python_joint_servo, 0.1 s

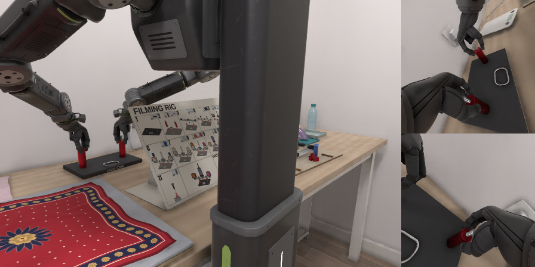R joints 61 26 -95 77 28 -53 78, 595 -107 84, 0 1 -100, 100 -4 0, 24, tips 7 21 104, 21 57 106, 5 58 106, -9 36 47, -18 35 43. L joints 63 25 -94 65 82 -30 -14, 588 62 85, -1 0 -100, -62 79 0, 21, tips 20 -23 104, 21 -56 105, 3 -58 105, -8 -36 47, -18 -35 43. Torso joints 842. Base. Camera -361 460 356, 66 -72 -22, -74 -67 1
right.servo_j([1.073, 0.460, -1.657, 1.336, 0.490, -0.923, 1.367])
right.gripper.move(0.024)
right.move_thumb(0.007, 0.021, 0.104)
right.move_index(0.021, 0.057, 0.106)
right.move_middle(0.005, 0.058, 0.106)
right.move_ring(-0.009, 0.036, 0.047)
right.move_little(-0.018, 0.035, 0.043)
left.servo_j([1.097, 0.429, -1.632, 1.128, 1.432, -0.528, -0.242])
left.gripper.move(0.021)
left.move_thumb(0.020, -0.023, 0.104)
left.move_index(0.021, -0.056, 0.105)
left.move_middle(0.003, -0.058, 0.105)
left.move_ring(-0.008, -0.036, 0.047)
left.move_little(-0.018, -0.035, 0.043)
torso.move(0.842)
base.move(0.000, 0.000, 0.000)

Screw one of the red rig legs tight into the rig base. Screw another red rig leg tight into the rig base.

right.servo_j([1.129, 0.510, -1.638, 1.450, 0.538, -1.003, 1.349])
right.gripper.move(0.032)
right.move_thumb(0.010, 0.016, 0.104)
right.move_index(0.021, 0.060, 0.105)
right.move_middle(0.005, 0.063, 0.105)
right.move_ring(-0.009, 0.035, 0.050)
right.move_little(-0.018, 0.034, 0.046)
left.servo_j([1.181, 0.489, -1.657, 1.264, 1.383, -0.577, -0.108])
left.gripper.move(0.031)
left.move_thumb(0.015, -0.017, 0.104)
left.move_index(0.020, -0.061, 0.105)
left.move_middle(0.004, -0.063, 0.105)
left.move_ring(-0.008, -0.036, 0.050)
left.move_little(-0.018, -0.034, 0.046)
